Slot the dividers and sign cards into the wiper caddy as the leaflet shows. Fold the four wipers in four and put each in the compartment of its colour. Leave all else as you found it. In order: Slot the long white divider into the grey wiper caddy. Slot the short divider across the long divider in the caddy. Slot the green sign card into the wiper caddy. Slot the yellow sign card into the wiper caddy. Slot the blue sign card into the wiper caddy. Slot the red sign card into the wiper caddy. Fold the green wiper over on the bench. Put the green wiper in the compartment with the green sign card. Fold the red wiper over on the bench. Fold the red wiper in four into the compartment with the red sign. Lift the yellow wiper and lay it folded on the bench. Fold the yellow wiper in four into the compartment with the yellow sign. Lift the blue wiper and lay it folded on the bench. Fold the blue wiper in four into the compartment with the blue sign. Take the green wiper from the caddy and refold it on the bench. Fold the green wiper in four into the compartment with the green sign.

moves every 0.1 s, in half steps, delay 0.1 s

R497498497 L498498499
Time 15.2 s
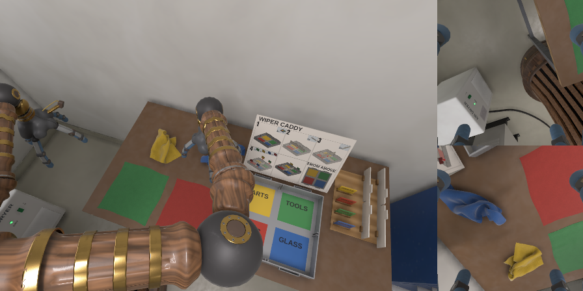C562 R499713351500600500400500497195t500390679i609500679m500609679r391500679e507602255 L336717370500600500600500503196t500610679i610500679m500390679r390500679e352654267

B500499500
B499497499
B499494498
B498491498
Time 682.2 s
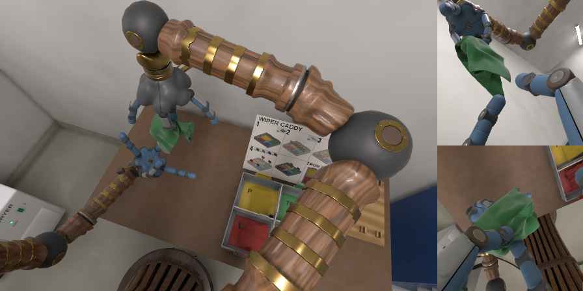C562 R474640342499600501500501400000t500493679i616500677m497512680r384500677e562583288 L457687336558421481469500405028t500524679i646500657m500477679r354500658e367709263

hold
R498500499 L497498495
Re498494500
R498498499
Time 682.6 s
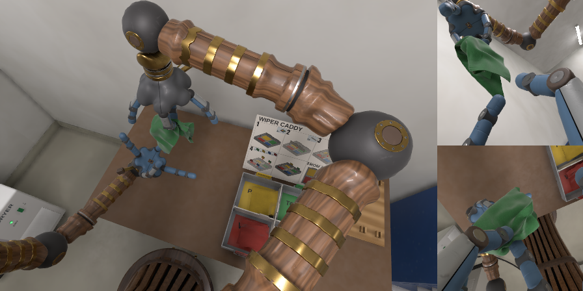C562 R473640342499600501500501400000t500493679i616500677m497512680r384500677e562583288 L457687336559421481469500405028t500524679i646500657m500477679r354500658e367709262

hold
hold
hold
L497498497
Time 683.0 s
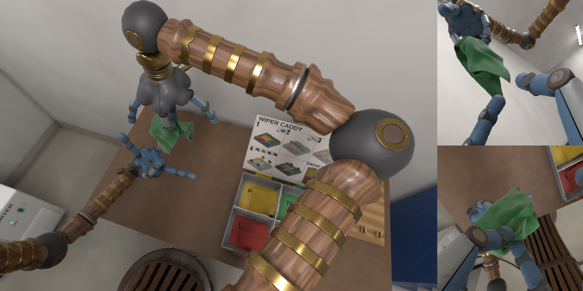C562 R473640342499600501500501400000t500493679i616500677m497512680r384500677e562582288 L457687336558421481469500405028t500524679i646500657m500477679r354500658e367709262

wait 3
L497496497
L499492496
L503488493
L504486493
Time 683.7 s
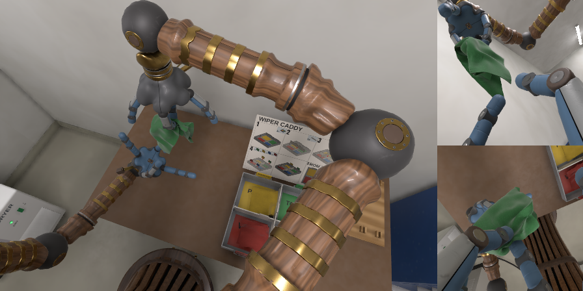C562 R473640342499600501500501400000t500493679i616500677m497512680r384500677e562582288 L457686336558421481469500405028t500524679i646500657m500477679r354500658e368709262

L507484494
L507480494e489496513
L507478494e490496511
L505480495e497498507
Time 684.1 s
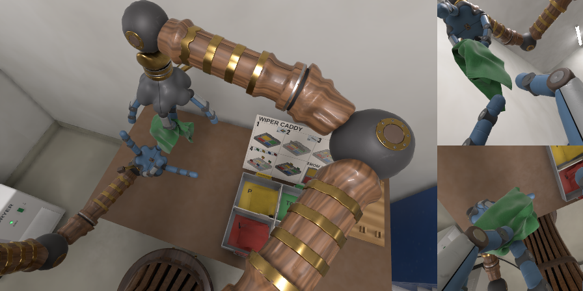C562 R473640342499600501500501400000t500493679i616500677m497512680r384500677e562582288 L459682335558421481469500405028t500524679i646500657m500477679r354500658e368709262

L506480492e499500504
L507480494502500500500e499500504
L505482495e499500506
L504484493e497500505
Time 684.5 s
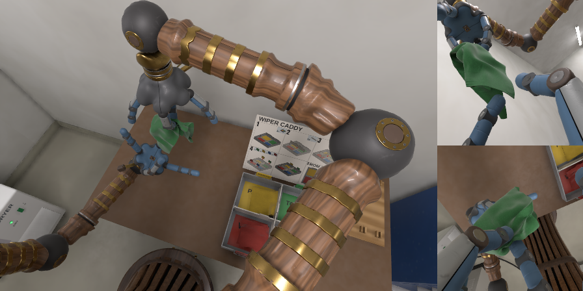C562 R473640342499600501500501400000t500493679i616500677m497512680r384500677e562582288 L461678335558421480468501405028t500524679i646500657m500477679r354500658e369709261

L503488495
L501494496
hold
L497498495
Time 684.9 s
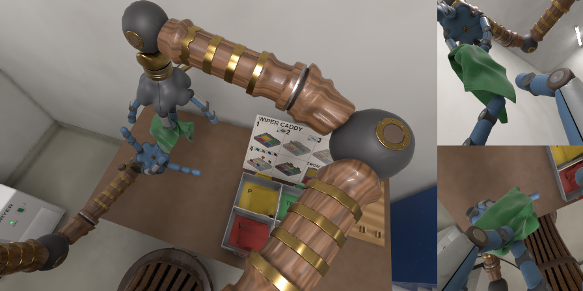C562 R473640342499600501500501400000t500493679i616500677m497512680r384500677e562582288 L462677335558421480468501405028t500524679i646500657m500477679r354500658e369709261

hold
hold
L497498497t500497500m500502500
Lt500494500m500505500
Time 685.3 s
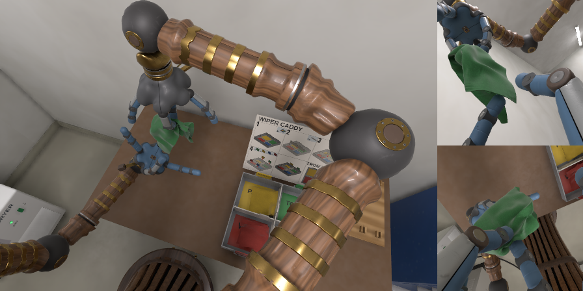C562 R473640342499600501500501400000t500493679i616500677m497512680r384500677e562582288 L462676335558421480468501405027t500523679i646500657m500477679r354500658e369709261

hold
Lt500494500m500505500
Lt500494500m500505500
Lt500494500m500505500
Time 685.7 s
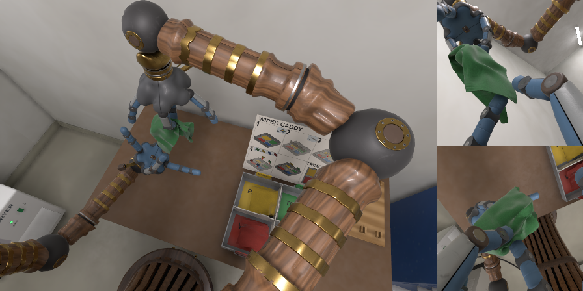C562 R473640342499600501500501400000t500493679i616500677m497512680r384500677e562582288 L462677335558421480468501405013t500515679i646500657m500483679r354500658e369709261

Lt500494500m500505500
Lt500494500m500506500
Lt500494500m500506500
Lt500496499m500506499
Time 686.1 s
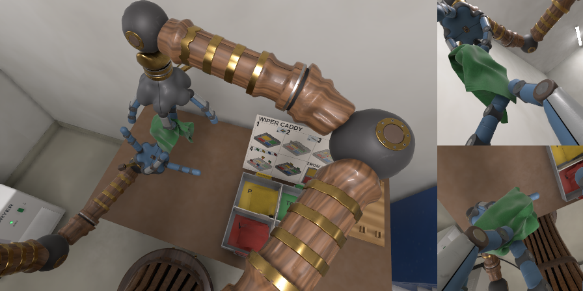C562 R473640342499600501500501400000t500493679i616500677m497512680r384500677e562582288 L462677335558421480468501405001t500509680i646500657m500488680r354500658e369709261

Lt500494500m500508501
Lt500493499m500509500
Lt500491497i499500501m500509495r501500501
Lt500487494i495500504m500515491r505500504
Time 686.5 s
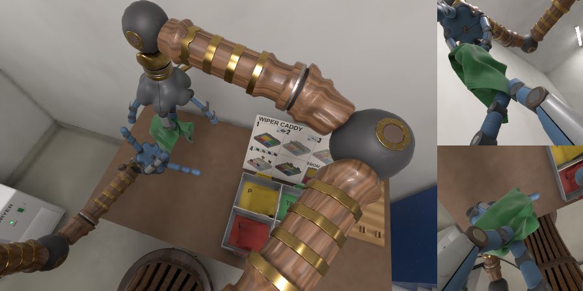C562 R473640342499600501500501400000t500493679i616500677m497512680r384500677e562582288 L462677335558421480468501405000t500509683i646500658m500489684r354500658e369709261

Lt500483492i492500506m500520488r508500506
Li492500506r508500506
Li492500506r508500506
Li492500506r508500506
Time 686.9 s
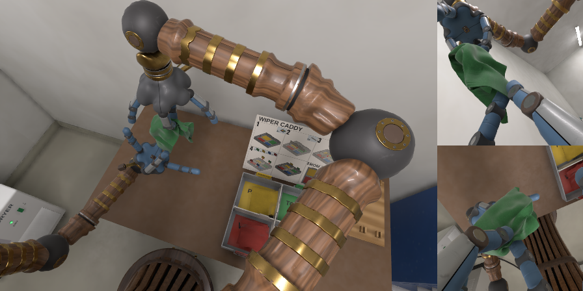C562 R473640342499600501500501400000t500493679i616500677m497512680r384500677e562582288 L462677335558421480468501405000t500506682i637500664m500487684r363500664e369709261

Li492500505r508500505
Li492500505r508500505
Li492500505r508500505
Li492500504r508500505
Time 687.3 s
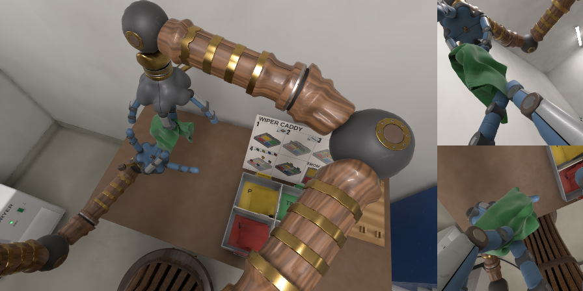C562 R473640342499600501500501400000t500493679i616500677m497512680r384500677e562582288 L462677335558421480468501405000t500506682i627500671m500487684r373500671e369709261

Li492500504r509500505
Li493500504r508500504
Lr506500503
Li496500503
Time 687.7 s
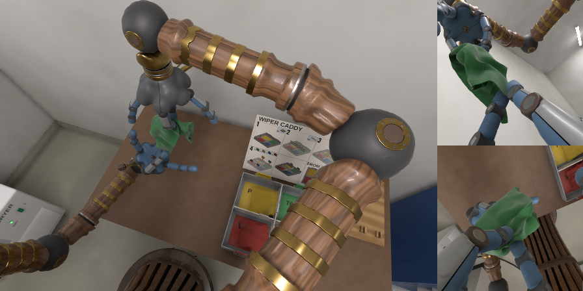C562 R473640342499600501500501400000t500493679i616500677m497512680r384500677e562582288 L462677335558421480468501405000t500506682i619500676m500487684r382500676e369709261

Lr502500501
hold
Li499500500
hold
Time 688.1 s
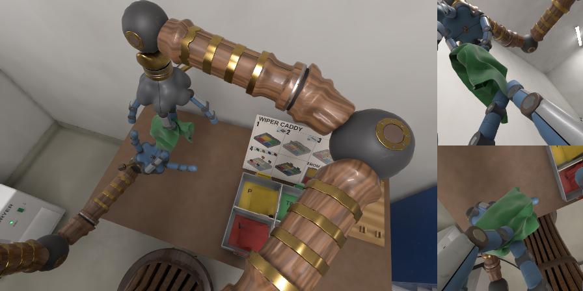C562 R473640342499600501500501400000t500493679i616500677m497512680r384500677e562582288 L462677335558421480468501405000t500506682i616500677m500487684r384500677e369709261

hold
hold
hold
hold
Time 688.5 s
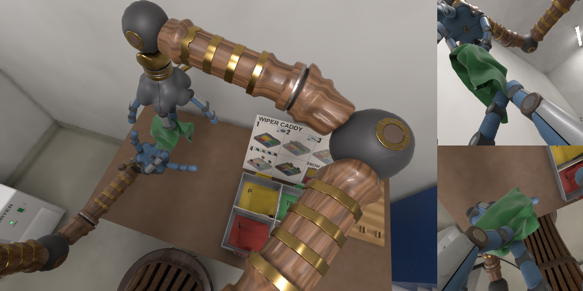C562 R473640342499600501500501400000t500493679i616500677m497512680r384500677e562582288 L462677335558421480468501405000t500506682i616500677m500487684r384500677e369709261

hold
hold
hold
hold
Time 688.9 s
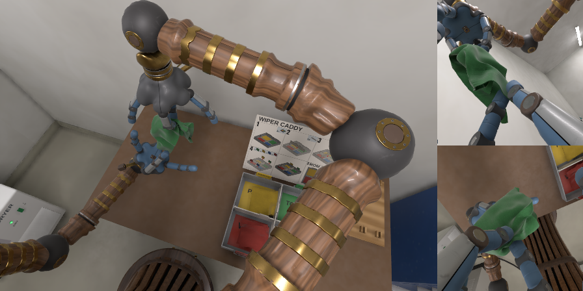C562 R473640342499600501500501400000t500493679i616500677m497512680r384500677e562582288 L462677335558421480468501405000t500506682i616500677m500487684r384500677e369709261

hold
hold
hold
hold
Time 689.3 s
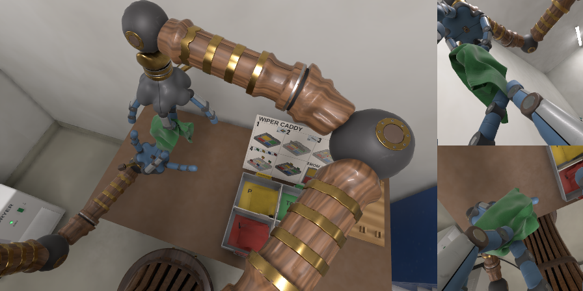C562 R473640342499600501500501400000t500493679i616500677m497512680r384500677e562582288 L462677335558421480468501405000t500506682i616500677m500487684r384500677e369709261

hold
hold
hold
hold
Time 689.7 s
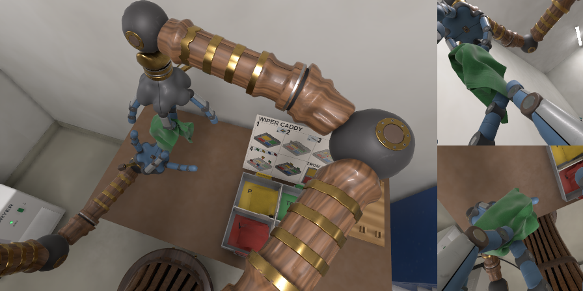C562 R473640342499600501500501400000t500493679i616500677m497512680r384500677e562582288 L462677335558421480468501405000t500506682i616500677m500487684r384500677e369709261

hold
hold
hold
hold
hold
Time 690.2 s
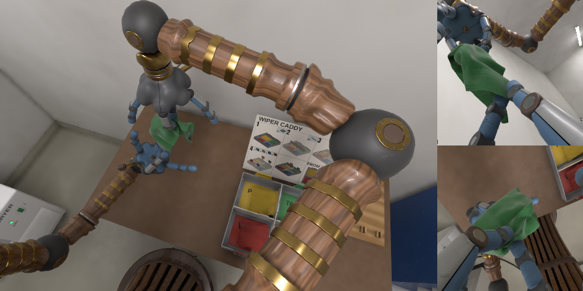C562 R473640342499600501500501400000t500493679i616500677m497512680r384500677e562582288 L462677335558421480468501405000t500506682i616500677m500487684r384500677e369709261

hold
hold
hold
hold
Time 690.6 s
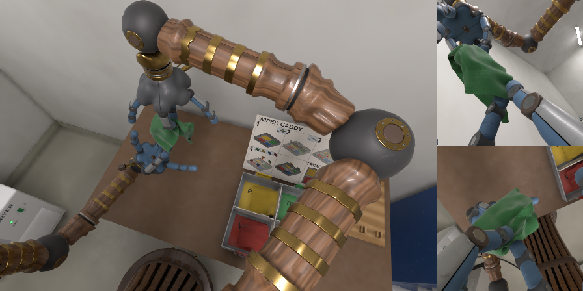C562 R473640342499600501500501400000t500493679i616500677m497512680r384500677e562582288 L462677335558421480468501405000t500506682i616500677m500487683r384500677e369709261

R503496495500502502500 L497494495501500506500
R507496494501506506500 L495492497502500510500
R511496493502508508500 L495490497505500511500
R511494493502506508500 L495488495506502515500e512500489
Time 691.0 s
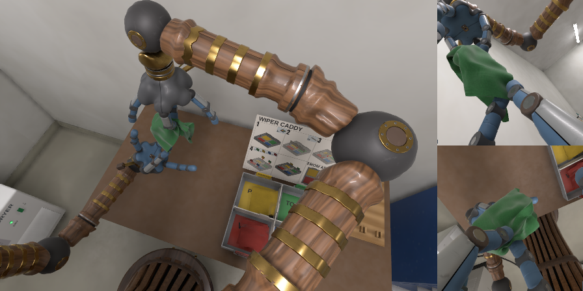C562 R474640342496600501497501400000t500493679i616500677m497512680r384500677e565584286 L462676335562424479469500405000t500506682i616500677m500487683r384500677e370709258

R511494493502506510500 L493488496506500515500e523502484
R511494493502508510500 L493488497506500515500e518502488
R513496493502508510500 L493488497506500517500
R511496493502508510500 L495486495506500517500
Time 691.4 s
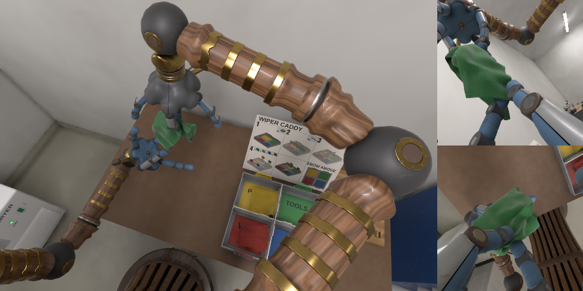C562 R477638341490599503491502400000t500493679i616500677m497512680r384500677e570587281 L461674335571434476468500405000t500506682i616500677m499487683r384500677e377710254

R513496493503510512500 L492486500506500517500
R511494493503510512500 L494486499508500519500
R513496493503510512500 L492486500509500521500
R513496493503510512500 L492484500507500521500
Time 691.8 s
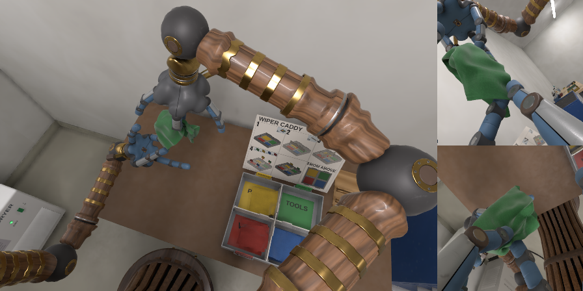C562 R480638340481598506483503401000t500493679i616500677m498512680r384500677e576591275 L461672336580446473468500405000t500506682i616500677m499487683r384500677e376710255

R513496493501510514500 L494484499507500521500
R513498493501510514500 L494484499507500521500e458496522
R515500492501510514500 L494484499507498521500e449496528
R515500492501512514500 L492484500509498522500e444494532
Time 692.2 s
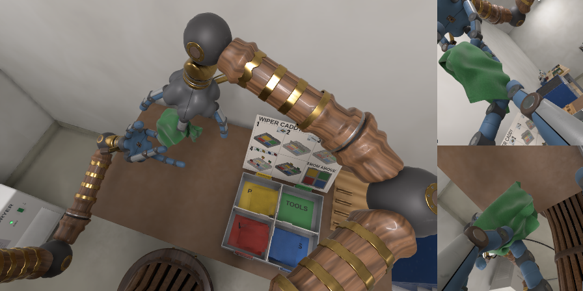C562 R483637339473596509476502403000t500493679i616500677m498512680r384500677e580596270 L461669336587460470468500405000t500506682i616500677m499487683r384500677e371710257

R513500493501512514500 L492484500510500524500
R513500493500510516500 L494482499507500523500
R513502493500510516500 L492482500507498523500
R513502493500512516500e515532466 L494482499510500524500
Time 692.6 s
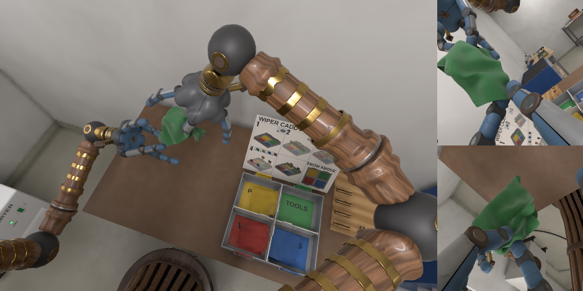C562 R486638338461591512467499406000t500493679i616500677m498512680r384500677e585606260 L460666337593480469468500405000t500506682i616500677m499487683r384500677e357707266

R513502493500512516500 L494480501510500524500
R513504493500512516500 L494480501508498525500
R513504493500512516500 L494482501510498524500
R513504493498510517500 L496482501512500524500
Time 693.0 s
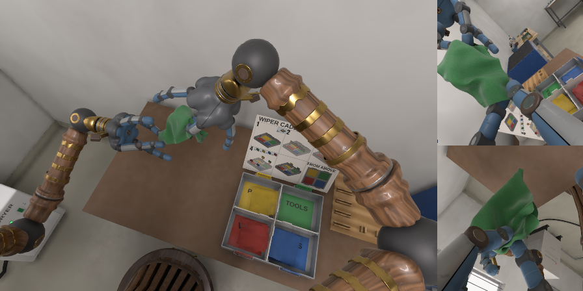C562 R489638337451586516458494409000t500493679i616500677m498512680r384500677e588614251 L459663338595502468468500405000t500506682i616500677m499487683r384500677e344701278

R511506493498510519500 L496482501514500523500e447460570
R509506496498510519500 L496480499514500523500
R509506494498510517500 L496480499514500523500
R509506494498512517500 L496480501516502523500
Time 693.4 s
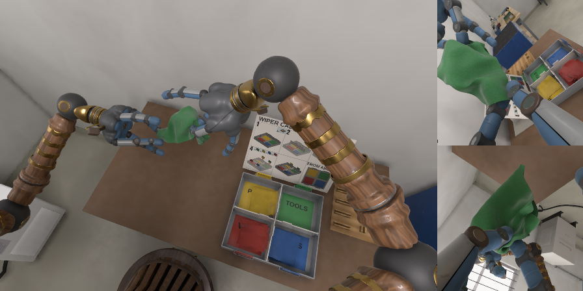C562 R492640337441579519453486413000t500493679i616500677m498512680r384500677e589624244 L459659338592523469467504406000t500506682i616500677m499487683r384500677e333692292

R509508494496510517500e499542469 L496480501516502523500
R509508494496510519500e497538470 L496480501516502523500
R507508494496510519500 L496480501518502523500
R505510495496508517500 L498480500518504525500
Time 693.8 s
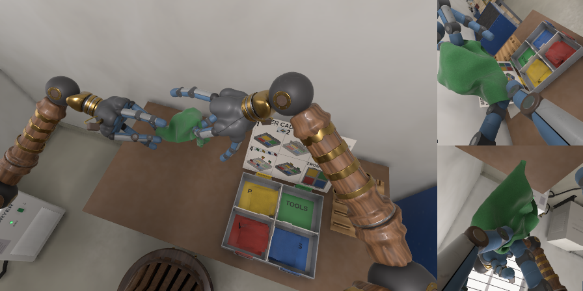C562 R494641336432570522448476418000t500493679i616500677m498512680r384500677e589633236 L458656339585544471464509407000t500506682i616500677m499487683r384500677e326679308

R505510497496508517500 L498482500516504525500
R505510497496510519500 L498482500516504523500
R505510497496508519500 L498482500516506523500
R503508495496508517500 L500482498516506523500e505422567
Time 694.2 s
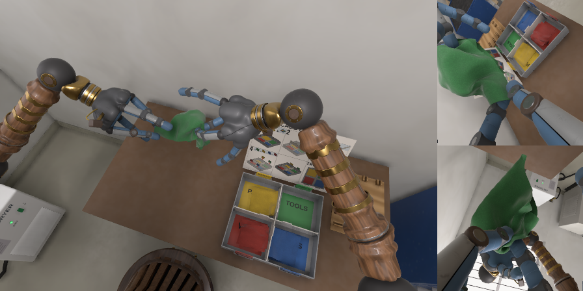C562 R495643336425562525447467422000t500493679i616500677m498512680r384500677e587641231 L458653340576560475460513409000t500506682i616500677m498487683r384500677e325667320

R501510496494508518500 L500482498516506523500e508422562
R499510496494506518500 L500482498515508521500e515426556
R500510498496506517500 L498482500515508521500
R500510498496506517500 L498482500515508521500
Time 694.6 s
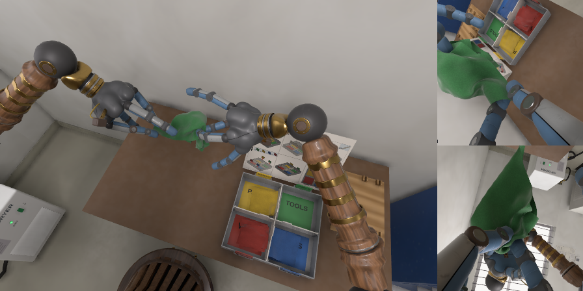C562 R496646336418551527448455427000t500493679i616500677m498512680r384500677e583653225 L458650340561577480452516414000t500506682i616500677m498487683r384500677e328646336

R500510498496506517500 L500484500513508522500e522414548
R498510499495506515500 L500486500513508522500e521410544
R498510499493504516500 L500484500513508522500
R496510499493504516500e484526493 L500484498511508522500
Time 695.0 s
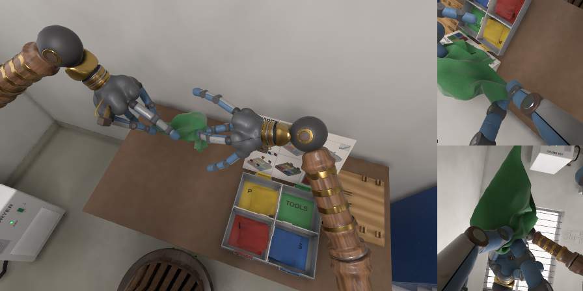C562 R496648336413541529452446431000t500493679i616500677m498512680r384500677e578661222 L458647341545588486444516419000t500506682i616500677m498487683r384500677e333628346

R496510499495504515500e484524493 L500486498511510520500
R496508499495504515500 L500488498511510520500
R494508499495504515500 L498488499509508521500
R494508499495502514500 L500486498508508519500
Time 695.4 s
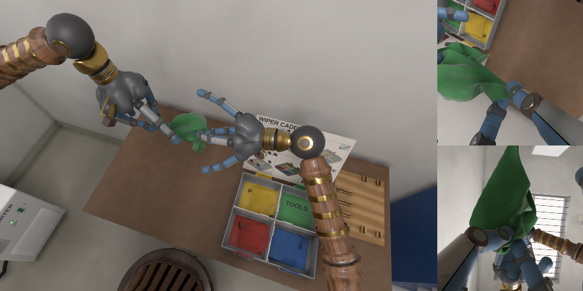C562 R495650336410531530457437435000t500493679i616500677m499512680r384500677e574667219 L458644341530595490436512424000t500506682i616500677m498487683r384500677e341615352

R493508497495502514500 L500488498508508517500
R491508498495502514500 L498490500508508517500e532438513
R492506500496502511500 L500490498508508517500e529434512
R494504499496502511500 L500488498508506517500e529432510
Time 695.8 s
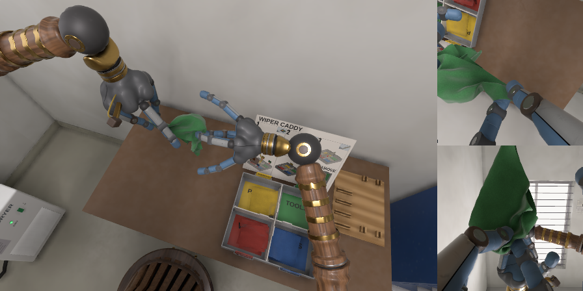C562 R494652337407523530463431438000t500493679i616500677m499512680r384500677e570673217 L457642342516599495430508429000t500506682i616500677m498487683r384500677e348603355

R494504499496502511500 L498490499506506515500e524434505
R492506500496502509500m501455463e488514503 L498492499505506513500e523442503
R492504502496500509500 L498490499505506513500e527450502
R494504499496500509500 L498490500505504511500e525454500
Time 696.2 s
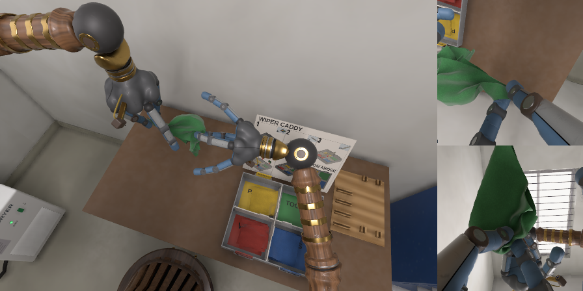C562 R493653337406516531468426441000t500493679i616500677m499512680r384500677e567676217 L457640342504600499426502433000t500506682i616500677m498487683r384500677e353588355

R494504499 Le512476499
hold
L496498499500500500500
hold
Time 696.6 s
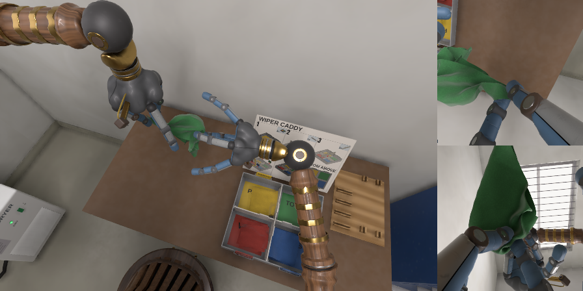C562 R493653337406513531470424442000t500493679i616500677m499512680r384500677e566677216 L457640342500600500425500434000t500506682i616500677m498487683r384500677e355585355

hold
R497498497
hold
R495498497 L496500499
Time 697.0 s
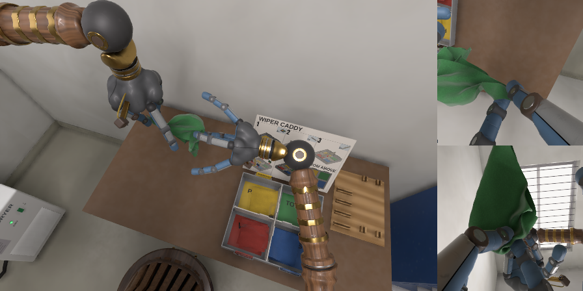C562 R492653337406514531470424442000t500493679i616500677m499512680r384500677e566677216 L457640342500600500425500434000t500506682i616500677m498487683r384500677e355585355

hold
hold
hold
hold
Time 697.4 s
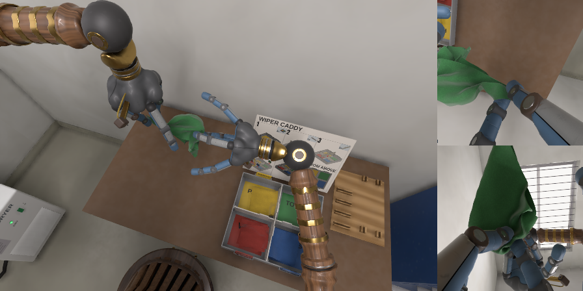C562 R492653337406514531470424442000t500493679i616500677m499512680r384500677e566677216 L457640342500600500425500434000t500506682i616500677m498487683r384500677e354585355

hold
hold
hold
hold
hold
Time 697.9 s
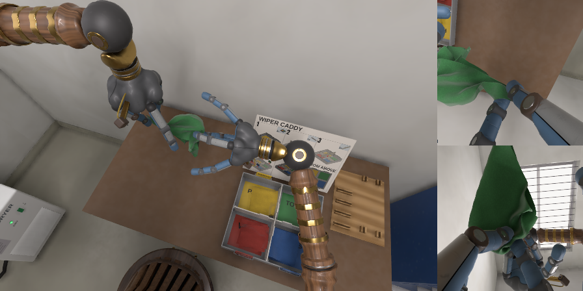C562 R492653337406514531470424442000t500493679i616500677m499512680r384500677e566677216 L457640342500600500425500434000t500506682i616500677m498487683r384500677e354585355

hold
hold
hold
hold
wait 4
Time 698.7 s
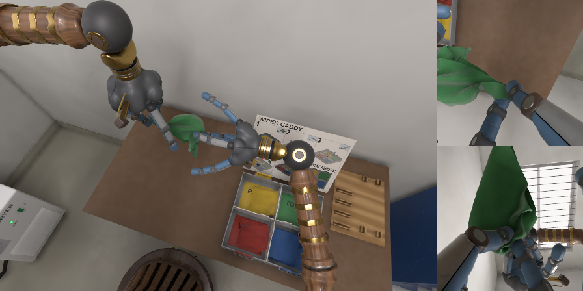C562 R492653337406514531470424442000t500493679i616500677m499512680r384500677e566677216 L457640342500600500425500434000t500506682i616500677m498487683r384500677e354585355

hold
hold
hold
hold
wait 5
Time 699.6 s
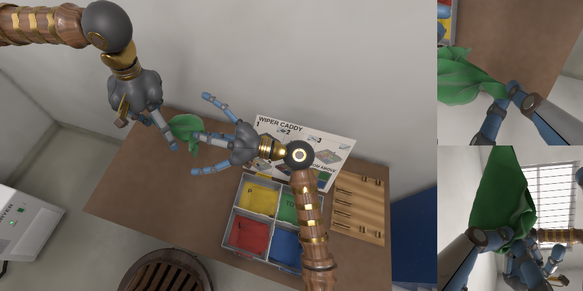C562 R492653337406514531470424442000t500493679i616500677m499512680r384500677e566677216 L457640342500600500425500434000t500506682i616500677m498487683r384500677e354585355

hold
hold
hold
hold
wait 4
